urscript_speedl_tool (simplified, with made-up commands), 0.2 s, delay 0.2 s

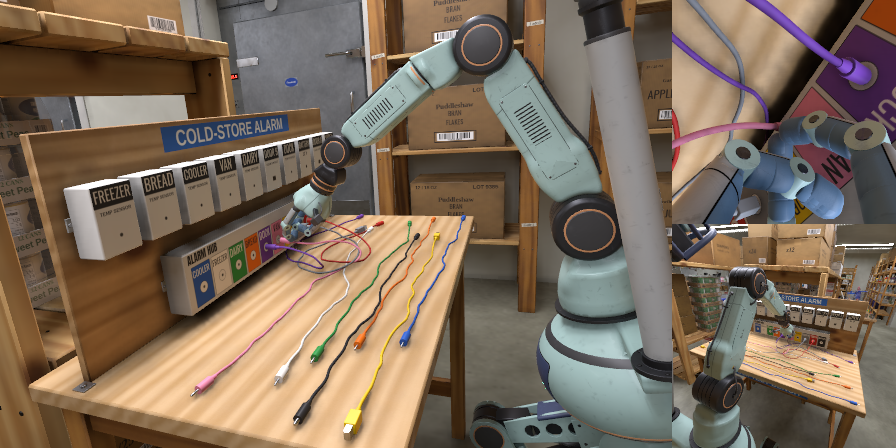R -131 303 1034, -54 82 20, -77 -57 28, 11, tips 0 27 100, 6 2 139, -7 1 140. Base. Camera 371, -2 26 97, 100 8 0

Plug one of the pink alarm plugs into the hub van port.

speedl(in_tool([0.001, 0.064, 0.033, 0.00, 0.00, 0.00]), a=5)
rq_move(238)
set_thumb([0.000, -0.007, -0.001])
set_index([0.013, -0.003, 0.004])
set_middle([-0.015, 0.001, 0.007])
set_base([0.000, 0.000, 0.00])
